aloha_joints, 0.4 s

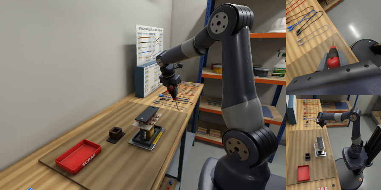R joints 36 26 83 -27 66 -97, 382 -349 188, -15 -40 -90, -94 34 0, 31. Torso joints 480. Base. Camera 194 477 489, 39 -85 -36, -91 -42 -1
[0.633, 0.447, 1.450, -0.464, 1.157, -1.687, 0.29, 0.480, 0.000, 0.000, 0.000]

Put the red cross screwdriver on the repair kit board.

[0.675, 0.441, 1.598, -0.571, 0.855, -1.881, 0.01, 0.480, 0.000, 0.000, 0.000]
